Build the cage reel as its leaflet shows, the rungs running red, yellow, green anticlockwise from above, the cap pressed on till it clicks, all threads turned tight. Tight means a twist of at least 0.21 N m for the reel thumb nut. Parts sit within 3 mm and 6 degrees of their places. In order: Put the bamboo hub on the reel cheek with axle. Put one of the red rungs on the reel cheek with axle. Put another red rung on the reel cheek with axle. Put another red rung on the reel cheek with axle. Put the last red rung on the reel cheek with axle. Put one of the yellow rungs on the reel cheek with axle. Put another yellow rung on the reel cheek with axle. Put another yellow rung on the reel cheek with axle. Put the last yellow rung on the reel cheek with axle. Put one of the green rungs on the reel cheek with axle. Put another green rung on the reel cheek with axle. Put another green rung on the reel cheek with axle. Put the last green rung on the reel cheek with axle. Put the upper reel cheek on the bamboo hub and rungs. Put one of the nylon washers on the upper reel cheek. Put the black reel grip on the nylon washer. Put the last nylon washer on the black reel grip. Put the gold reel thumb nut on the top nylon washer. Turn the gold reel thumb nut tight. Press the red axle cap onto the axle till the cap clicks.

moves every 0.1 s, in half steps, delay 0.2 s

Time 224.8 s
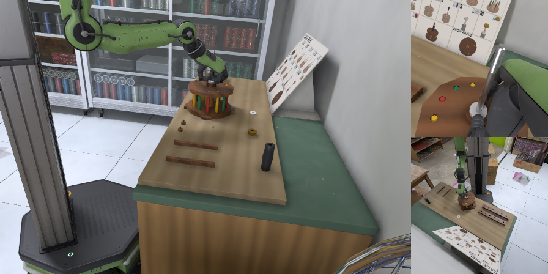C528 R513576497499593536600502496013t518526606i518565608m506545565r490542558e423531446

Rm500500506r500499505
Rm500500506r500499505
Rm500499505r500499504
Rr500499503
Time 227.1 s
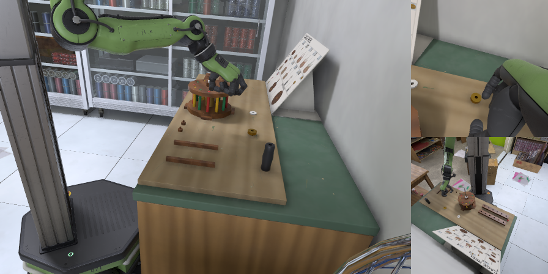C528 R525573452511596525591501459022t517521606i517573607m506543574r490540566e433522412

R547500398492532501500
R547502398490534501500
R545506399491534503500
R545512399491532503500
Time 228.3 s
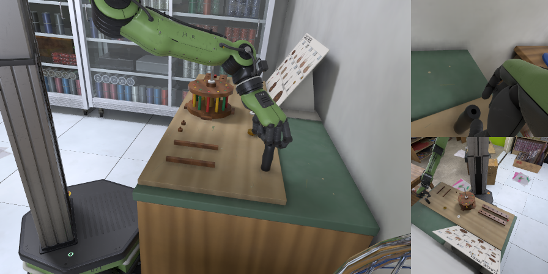C528 R546583401513599507555499416022t517521606i517573607m506543574r490540566e456513408

R501498502500500500500
R501502502
R503512503500496500500
R508522504503492501500
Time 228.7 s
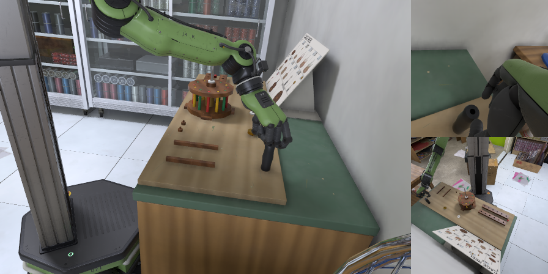C528 R546583401512599507555499416022t517521606i517573607m506543574r490540566e456513408

R508526504501492502500
R504522505501494502500
R501510504
R500502500
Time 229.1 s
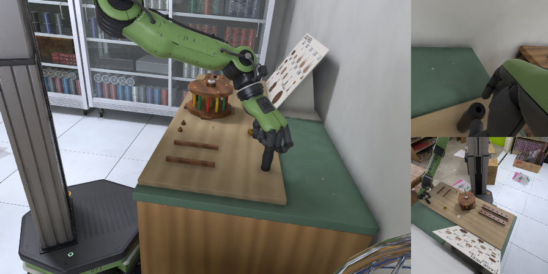C528 R548588402511599508559500419022t517521606i517573607m506543574r490540566e458514412

hold
Rt501508500i501492500
Rt501512500i502488500
Ri502488500
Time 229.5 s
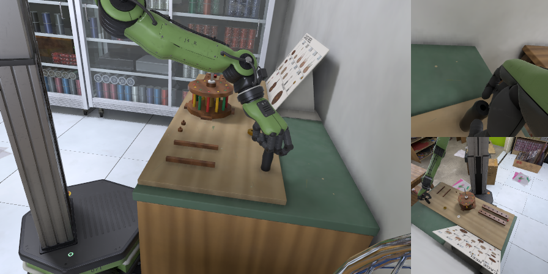C528 R548588402511599508559500419021t517521606i517573607m506543574r490540566e458514412

Rt500505500i500498500
Rt499496499i500499498r500500499
Rt499498498i500497497m500500497r500500497
Rt500498498
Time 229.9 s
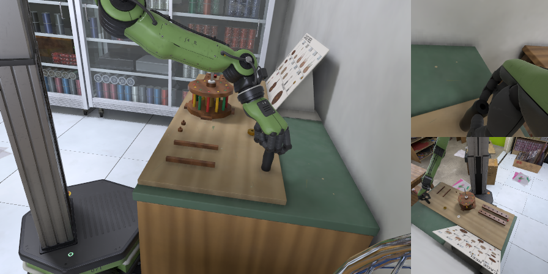C528 R548588402511599508559500419011t517529607i518566609m506543574r490540566e458514412

Rt501503499i501496499m500500497r500500497
Rt501504499i500497500m500500497r500500497
Rm500500497
Rt500503499i500496499m500500497r500500497
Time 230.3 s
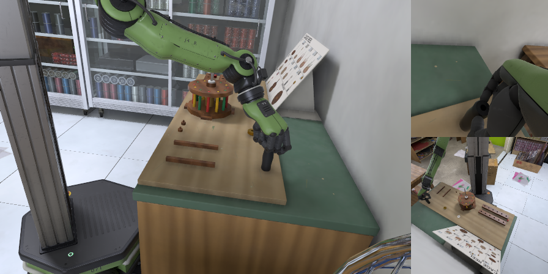C528 R548588402511599508559500419012t517526606i518564607m506543571r490540563e458514412

R500492500499502498500i501495498m500500497r500501497
R500476500499506498500m500500497
R496458514497502499500
R490442538495490498500m500501498r500501499
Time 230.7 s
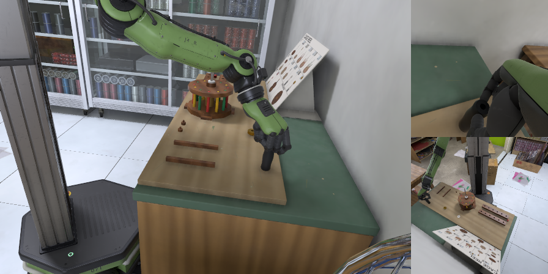C528 R548587402511599508558500419011t518528606i518564608m506543567r490541559e458514411

R482436562495478498500
R477438578495470498500
R476444589497468499500
R475448592497468499500
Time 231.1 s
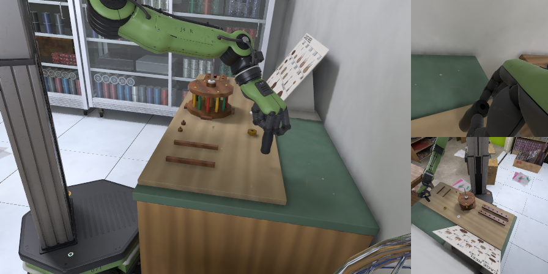C528 R545575411513599506566496425011t518528606i518564608m506544564r490542558e451514406

R476450593497468499500
R474450594498468501500
R473450597498468501500
R473450597500468500500
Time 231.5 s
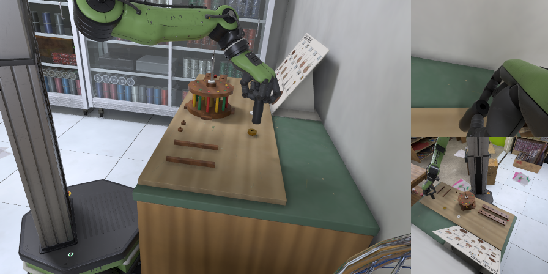C528 R541564427512599506580494440011t518528606i518564608m506544564r490542558e448515406

R472450595500468500500
R471452593499470503500
R470452594499470503500
R470450594501470502500
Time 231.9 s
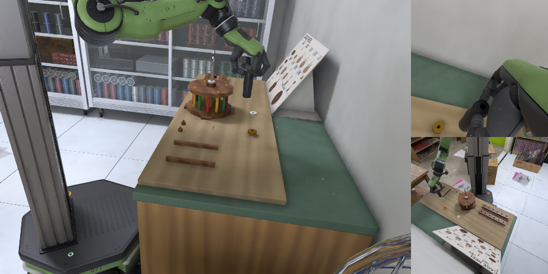C528 R535552450510599508593494464011t518528606i518564608m506544564r490542558e446521415

R469450592501470504500
R467448592501468504500
R464450591501468504500
R462450590502468506500
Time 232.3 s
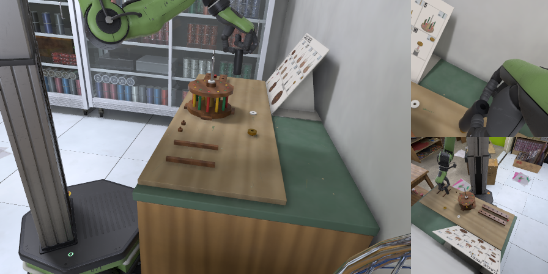C528 R529542466507599510598495482011t518528606i518564608m506544564r490542558e446525426

R459454587502466506500
R454460584504466505500
R455478569504470505500
R462498549503478503500
